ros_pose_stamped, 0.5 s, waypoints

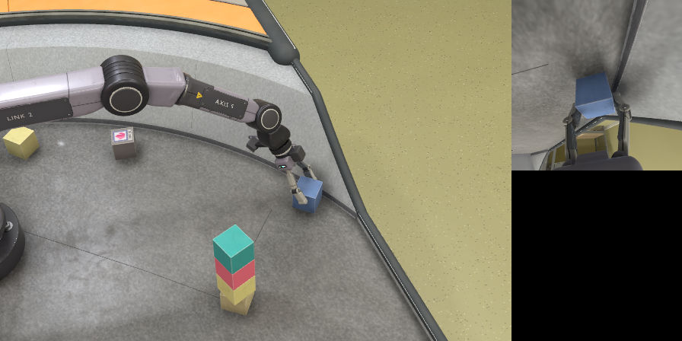R 567 392 45, 49 2 -87, -4 100 0, 49. Camera 867 -487 1113, -29 61 -74, 91 41 -1
pose: {position: {x: 0.5666, y: 0.3920, z: 0.0448}, orientation: {x: -0.021, y: 0.967, z: 0.007, w: 0.253}}
gripper: {position: 0.0488}

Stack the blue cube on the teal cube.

pose: {position: {x: 0.5652, y: 0.3792, z: 0.0832}, orientation: {x: -0.005, y: 0.967, z: 0.003, w: 0.253}}
gripper: {position: 0.0395}
